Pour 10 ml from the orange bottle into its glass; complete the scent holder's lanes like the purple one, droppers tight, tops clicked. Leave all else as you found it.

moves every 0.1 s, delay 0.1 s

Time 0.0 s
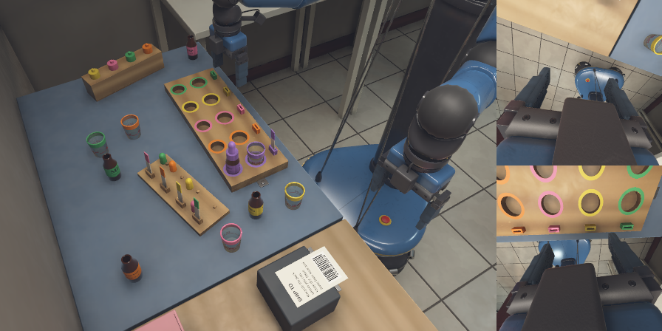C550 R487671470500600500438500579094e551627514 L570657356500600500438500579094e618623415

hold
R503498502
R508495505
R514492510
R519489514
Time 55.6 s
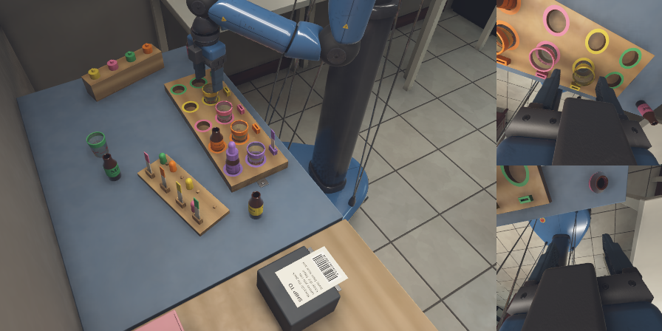C550 R477666526500600500450500587075e543628566 L473673464498600499433499574061e551634450

L509487452495511505500
L510489449495512506500
L510490449495512507500
L511490451495512507500
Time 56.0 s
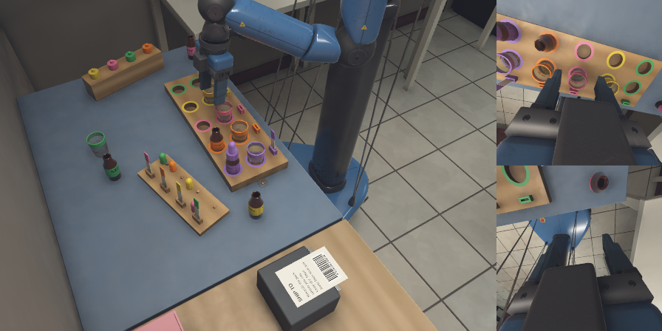C550 R477666526500600500450500587075e543628566 L477667442489599494446499584058e559634449

L513490451496512506500
L514491451496512507500
L515492451496512507500
L516495452496511507500
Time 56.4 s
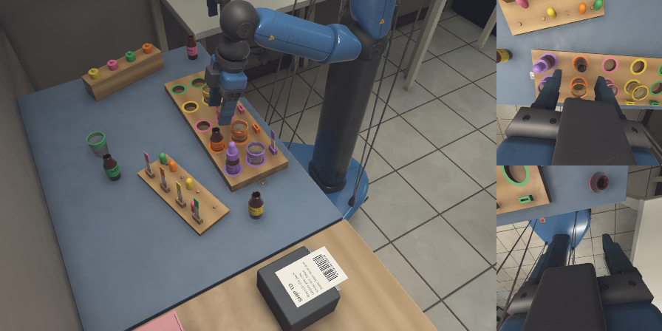C550 R477666526500600500450500587075e543628566 L483663421477597492463499593058e567633453

L517498452497511507500
L518501452497512508500
L519504453498512508500
L520512456498511507500
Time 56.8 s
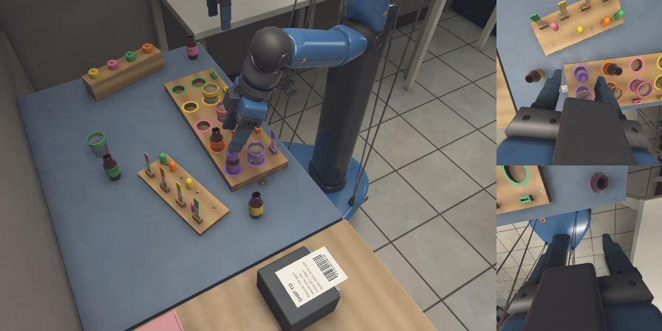C550 R477666526500600500450500587075e543628566 L492662400464593494480499598058e565632459

L519519458498510506500
L518524463499510506500
L517525469499508505500
L513520478499505504500
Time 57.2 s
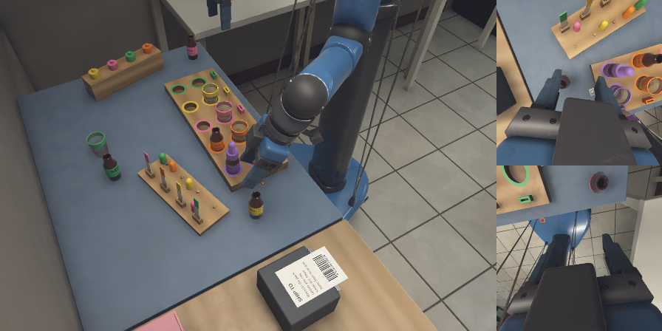C550 R477666526500600500450500587075e543628566 L500671383455589499496499600058e558633457

L508512486500503502500
L503505493500502501500
hold
hold
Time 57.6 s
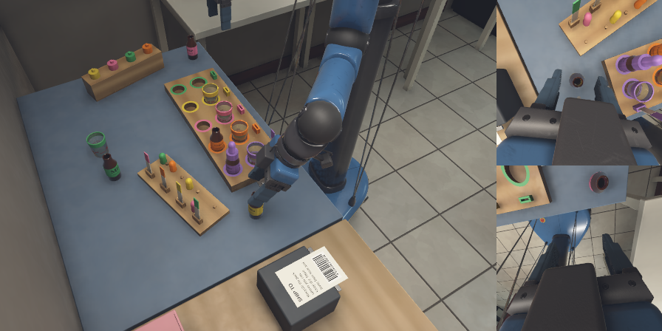C550 R477666526500600500450500587075e543628566 L503676378452588501501499600058e556634453

hold
L500506500
L500513500
L500520500
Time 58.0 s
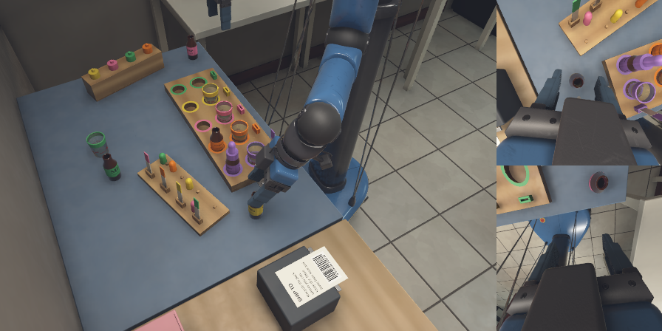C550 R477666526500600500450500587075e543628566 L503677378452588501501500600058e556634453

L500525500
L500524500499500499500
L500519500
L500514501
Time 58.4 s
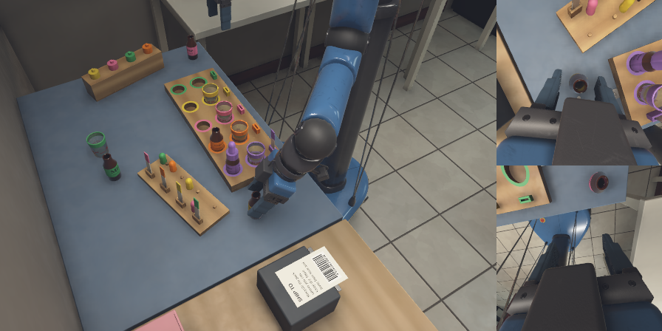C550 R477666526500600500450500587075e543628566 L503687378452588500501500600058e556634453

L500510501
hold
L500501500
L500500500500500500468
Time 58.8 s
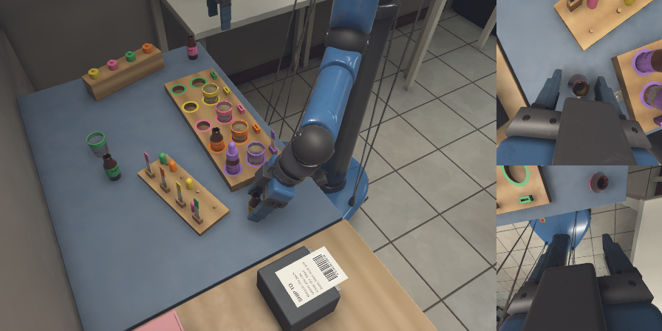C550 R477666526500600500450500587075e543628566 L503691378453588500501500600058e556634454

hold
hold
hold
hold
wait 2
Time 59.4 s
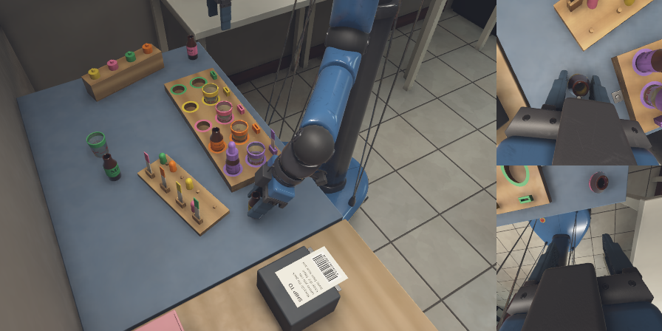C550 R477666526500600500450500587075e543628566 L503691378453588500501500600033e556634454

hold
L500499500500500500492
hold
hold
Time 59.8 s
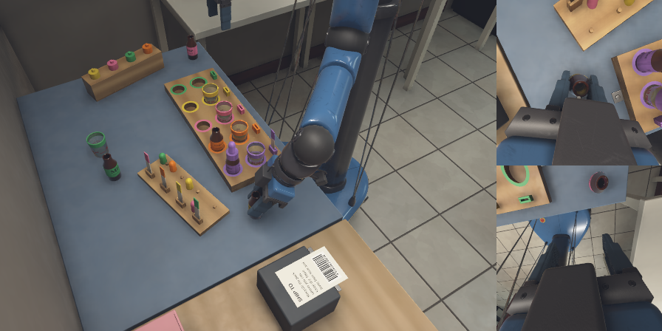C550 R477666526500600500450500587075e543628566 L503691378453588500501500600032e556634454

hold
L499491500
L497481502
L488472507
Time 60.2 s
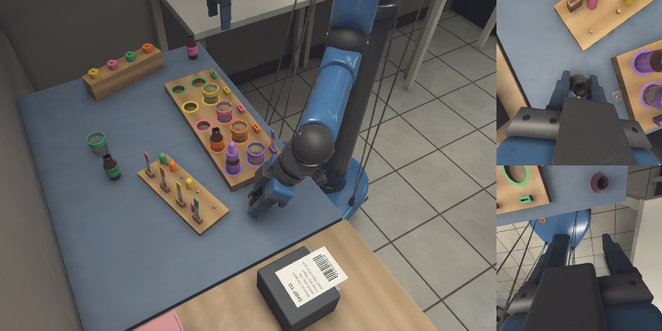C550 R477666526500600500450500587075e543628566 L502690378452588500501500600032e556634454

L479466513
L470466519
L464470524
L461477529
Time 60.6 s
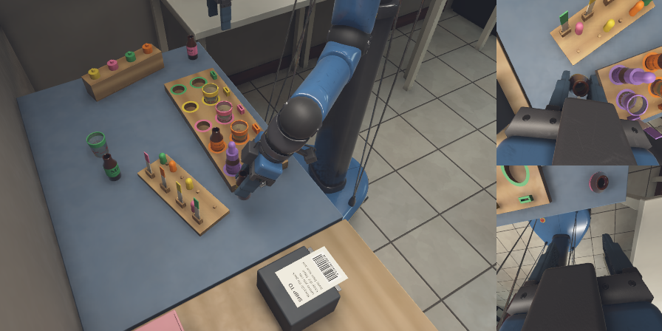C550 R477666526500600500451500587075e543628566 L494676383453588500500501600032e557633454

L461483532
L463493536
L465502540
L468507543
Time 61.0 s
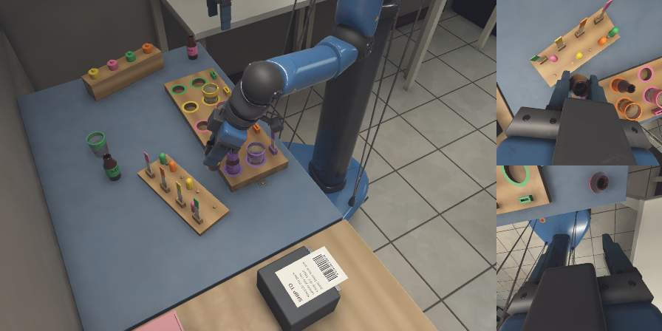C550 R477666526500600500450500587075e543628566 L477669397453588500501501600032e559633453

L471510545
L475511547
L479511549
L484511550
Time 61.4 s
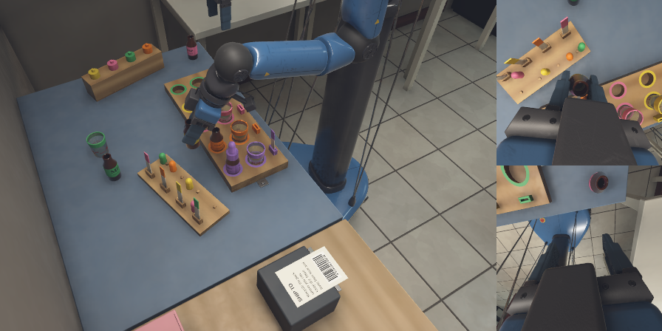C550 R477666526500600500450500587075e543628566 L464673417453588500500501600032e562633453

L488511551
L491510552
L495510553
L499511551
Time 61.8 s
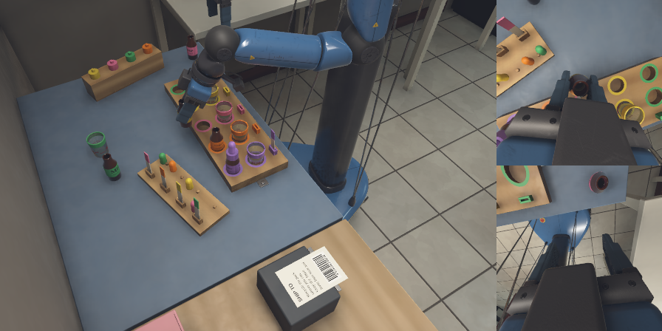C550 R477666526500600500450500587075e543628566 L458677439453588500500501600032e564633450

L501511546
L501510534
L501507521
L501504509
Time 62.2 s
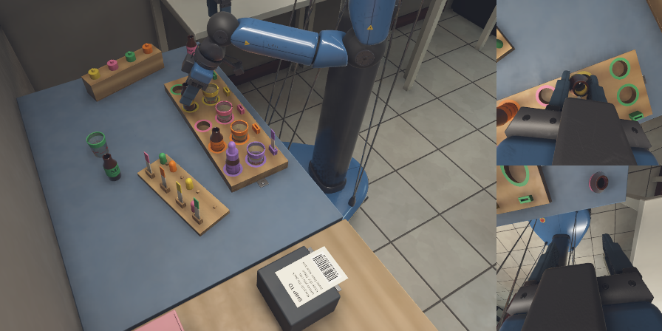C550 R477666526500600500450500587075e543628566 L457681459452588500500501600032e564633447

hold
L500500500
hold
hold
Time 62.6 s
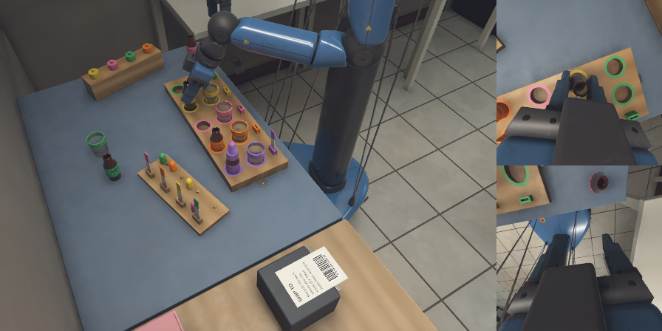C550 R477666526500600500450500587075e543628566 L457682461453588500501500600032e564633447

L500501500
L500503500
L500505500
L500505500
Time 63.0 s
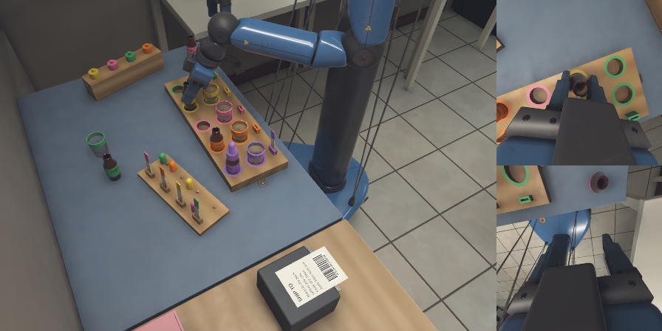C550 R477666526500600500450500587075e543628566 L457683461453588500501500600032e564633447

L500505500
L500504500
L500504500
L500504500
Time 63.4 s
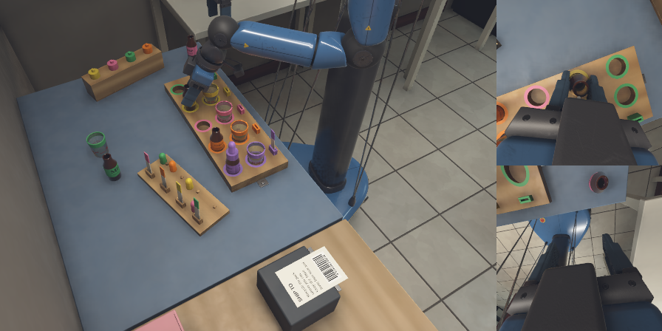C550 R477666526500600500450500587075e543628566 L457685461453588500501500600032e564633447

L500505500
L500505500
L500504500
L500503500500500501500
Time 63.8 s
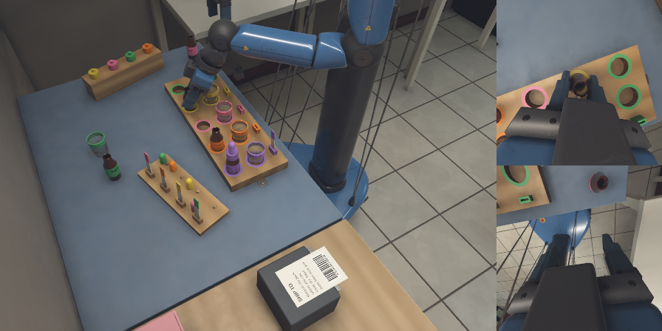C550 R477666526500600500450500587075e543628566 L457688461453588500501500600032e564633447

hold
hold
hold
L500500500500500500519
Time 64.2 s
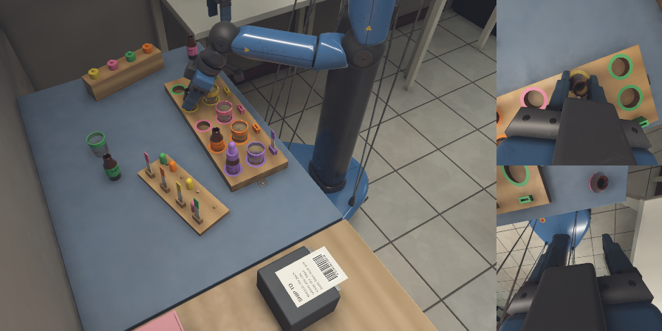C550 R477666526500600500450500587075e543628566 L457689461452588500501500600032e564633447

hold
hold
hold
hold
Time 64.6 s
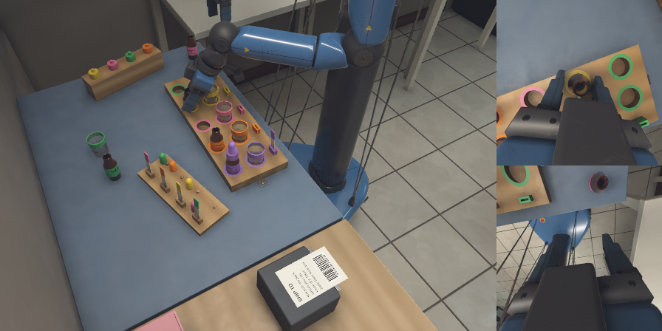C550 R477666526500600500450500587075e543628566 L457689461452588500501500600051e564633447

hold
hold
hold
L501492500
L501483500
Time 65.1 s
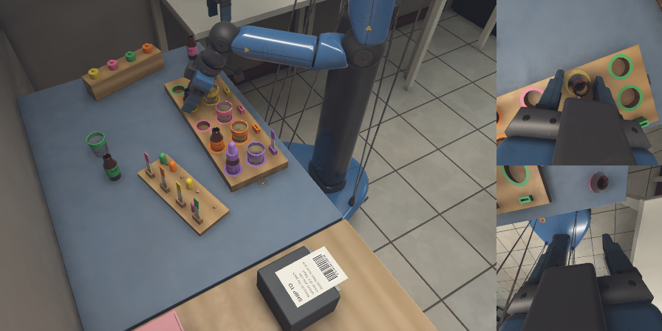C550 R477666526500600500450500587075e543628566 L457689461452588500501500600051e564633447

L500472500
L499463500500500499517
L495463497
L489471493
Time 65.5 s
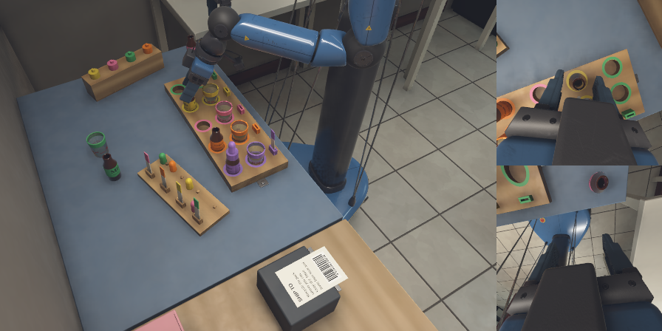C550 R477666526500600500450500587075e543628566 L457677461452588500501500600051e564633447

L479484486500500499500
L470496480500500497500
L464504476500499497500
L461508474500499497500
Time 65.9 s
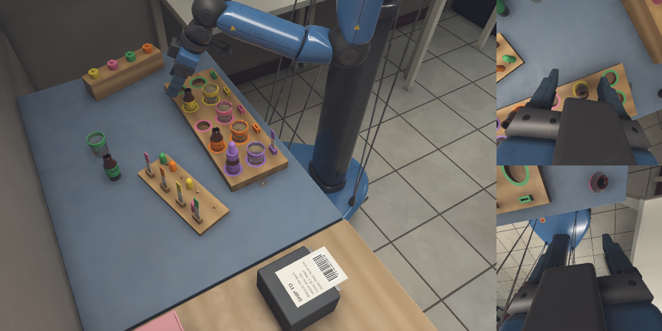C550 R478666526500600500450500587075e543628566 L449669456454589500501500600068e553634449

L460510473500500497500
L460509473500500497500
L461509473499500497500
L461509474499500497500
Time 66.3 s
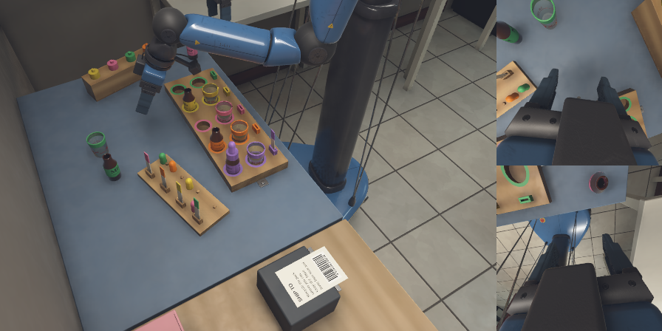C550 R477666526500600500450500587075e543628566 L431673444459591501500499600068e534631448

L461509474500500497500
L461509474500500498500
L463508475500500498500
L467507478500500498500
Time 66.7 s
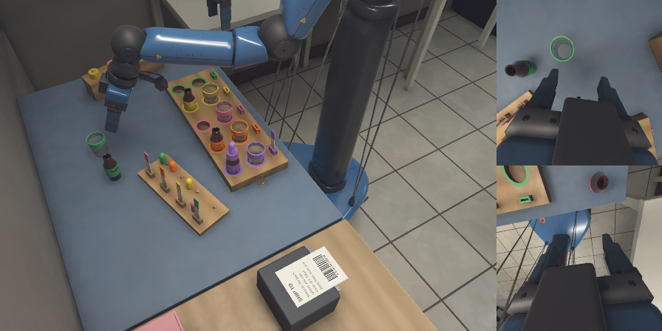C550 R477666526500600500450500587075e543628566 L414678432463593500500500600068e515624443

L476505484500500498500
L486503491
L494501496
hold
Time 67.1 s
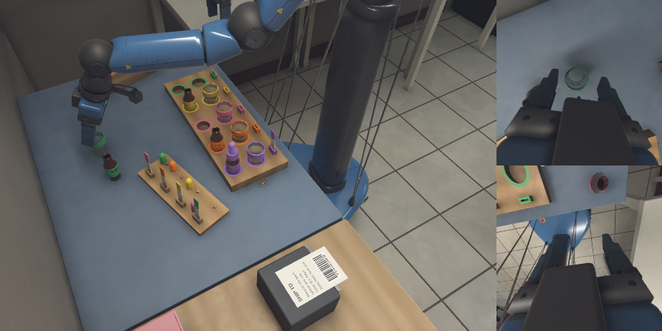C550 R477666526500600500450500587075e543628566 L403680424466594501501499600068e501615439

hold
hold
L500507500499500500500
L499515500
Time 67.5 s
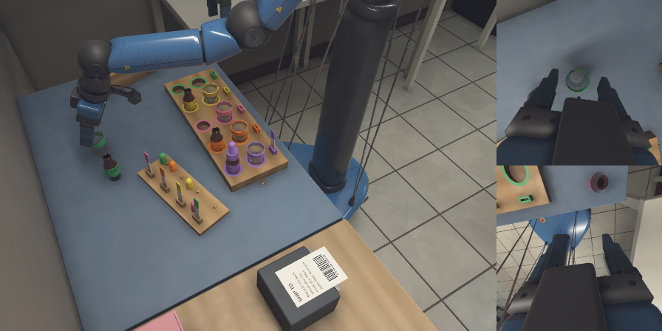C550 R477666526500600500450500587075e543628566 L402680424465594501501500600068e500615438

L499519500
L500520500
L501517500
L501512500
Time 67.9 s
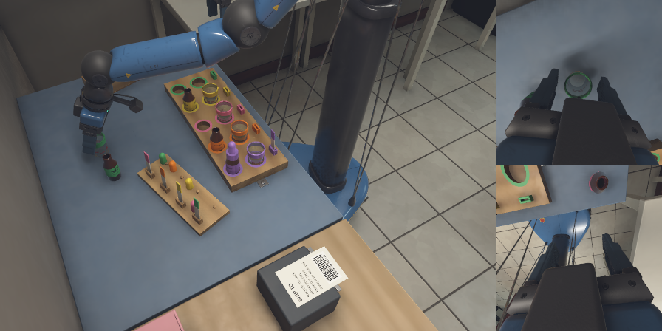C550 R477666526500600500450500587075e543628566 L402688424466594500501500600068e499614438

L500506500
hold
hold
L500499500500500500470
hold
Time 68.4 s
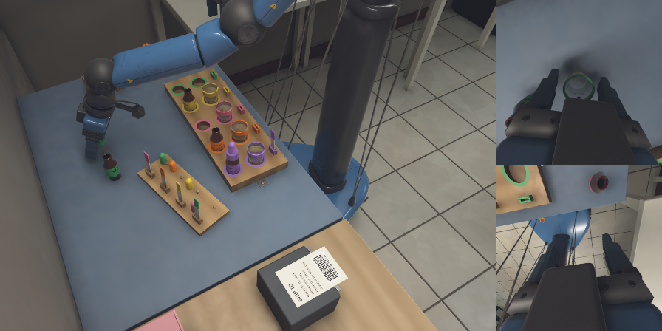C550 R477666526500600500450500587075e543628566 L402692424466594500501500600068e497613438

hold
hold
hold
hold
hold
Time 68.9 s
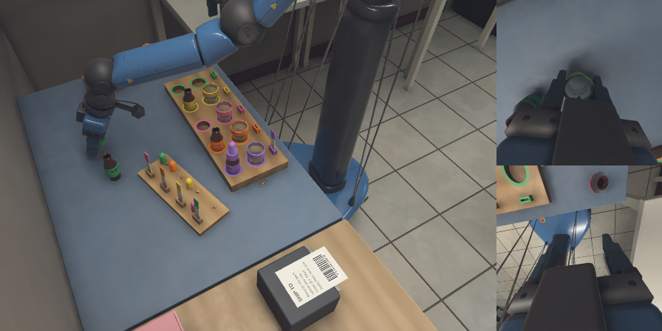C550 R477666526500600500450500587075e543628566 L402691424466594500501500600044e497613438

hold
L500500500500500500493
L500500500500500500504
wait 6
L501492501
L503484503
L509479510
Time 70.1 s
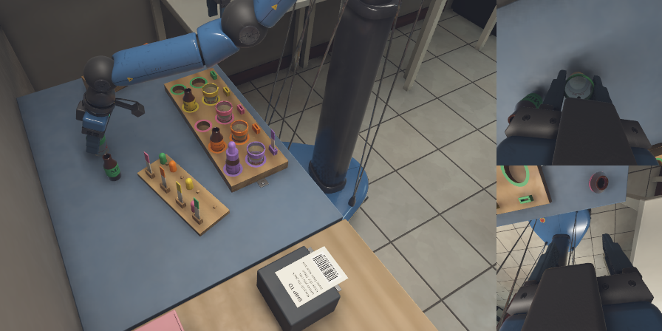C550 R477666526500600500450500587075e543628566 L402689424466594500501500600044e498613438

L517479518
L525484527
L531491534
L534495537
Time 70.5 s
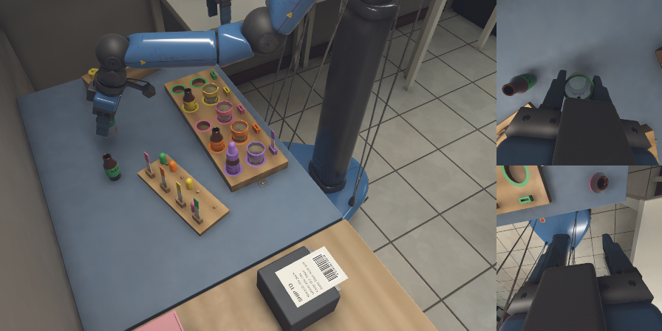C550 R477666526500600500451500587075e543628566 L411681433465594500501500600044e508621442

L535496537
L535497537
L534497538
L534496538
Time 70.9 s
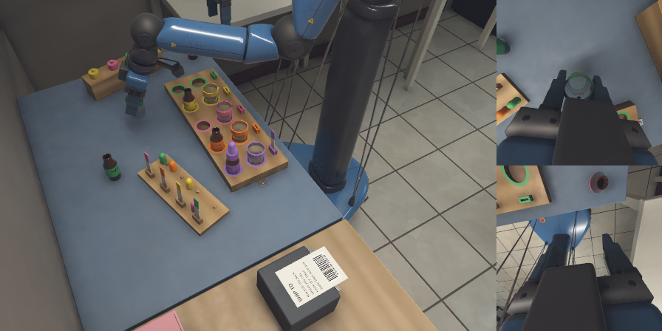C550 R477666526500600500450500587075e543628566 L426680450465594500500501600044e524629449

L534496537
L535497538
L535498538
L534500537
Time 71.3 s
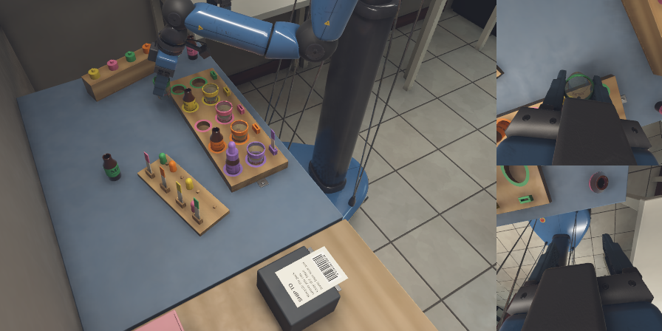C550 R477666526500600500450500587075e543628566 L441678467465594500500501600044e538632452

L534503536
L531508534
L528511531
L520509523
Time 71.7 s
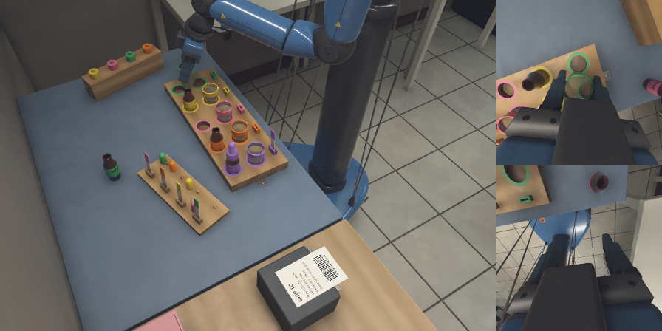C550 R477666526500600500450500587075e543628566 L456680482465594499500501600044e548633451

L513506514
L506504506
hold
hold
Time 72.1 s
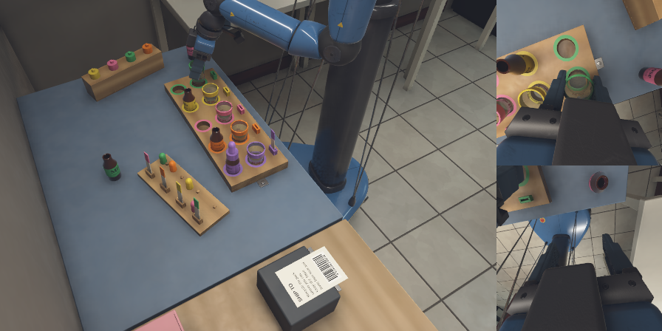C550 R477666526500600500450500587075e543628566 L461683488466594500501500600044e551634451

hold
hold
L500501500
L500503500
L500505500
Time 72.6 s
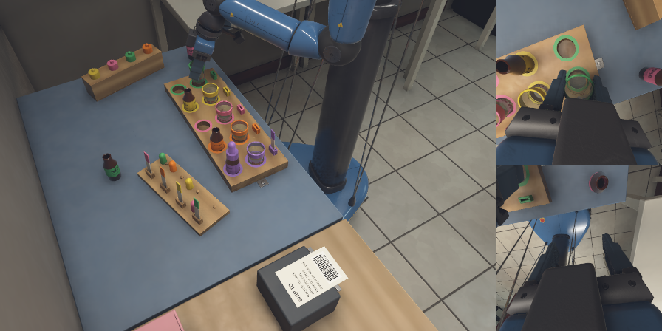C550 R477666526500600500450500587075e543628566 L460683488466594500501500600044e551634451

L500505500
L500504500
L500504500
L500505500
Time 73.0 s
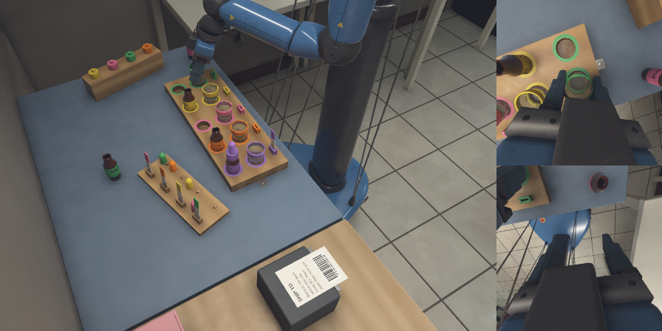C550 R477666526500600500450500587075e543628566 L460685488466594500501500600044e551634451

L500505500
L500504500
L500504500
L500504500
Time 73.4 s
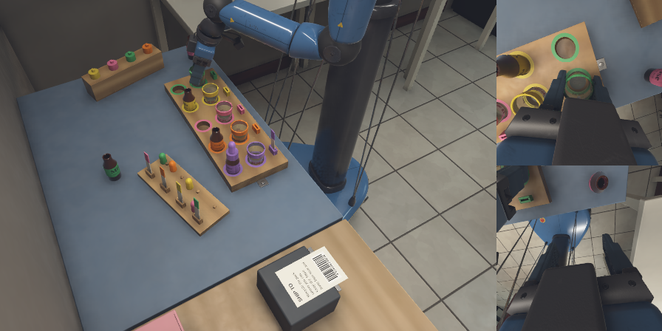C550 R477666526500600500450500587075e543628566 L460688488466594500501500600044e551634451

L500503500
L500502500
hold
hold
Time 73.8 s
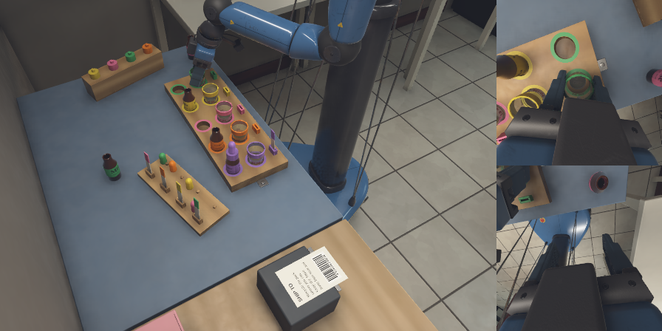C550 R477666526500600500450500587075e543628566 L460689488466594500501500600044e551634451

L500500500500500500518
hold
hold
hold
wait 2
